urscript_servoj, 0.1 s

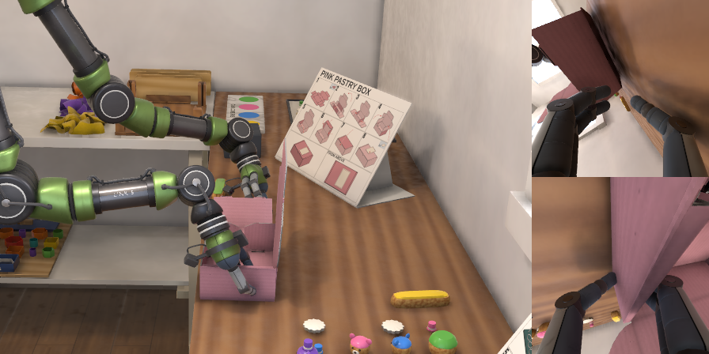R joints -9 3 93 -31 -74 -71, 587 -168 895, 46 25 -85, -11 97 23, 4, tips 0 -12 144, 12 10 145, -12 9 145. L joints 21 23 53 44 -67 -136, 616 211 903, 14 -95 -29, 49 32 -81, 26, tips 0 22 145, 12 -21 146, -12 -21 147. Torso joints 737. Base. Camera 555 -1640 1690, 4 93 -36, 100 -3 3
servoj([-0.1621, 0.0463, 1.6226, -0.5355, -1.2998, -1.2355]) # right
rq_move(247) # right
set_thumb([0.000, -0.012, 0.144]) # right
set_index([0.012, 0.010, 0.145]) # right
set_middle([-0.012, 0.009, 0.145]) # right
servoj([0.3648, 0.3937, 0.9262, 0.7641, -1.1722, -2.3741]) # left
rq_move(202) # left
set_thumb([0.000, 0.022, 0.145]) # left
set_index([0.012, -0.021, 0.146]) # left
set_middle([-0.012, -0.021, 0.147]) # left
set_torso([0.737])
set_base([0.000, 0.000, 0.0000])

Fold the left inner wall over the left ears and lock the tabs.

servoj([-0.1620, 0.0464, 1.6189, -0.5333, -1.2981, -1.2340]) # right
rq_move(255) # right
set_thumb([0.000, 0.005, 0.136]) # right
set_index([0.012, 0.001, 0.141]) # right
set_middle([-0.012, -0.011, 0.134]) # right
servoj([0.3196, 0.3739, 0.9446, 0.8010, -1.1470, -2.3726]) # left
set_thumb([0.000, 0.023, 0.145]) # left
set_middle([-0.012, -0.021, 0.146]) # left
set_base([0.000, 0.000, -0.0002])
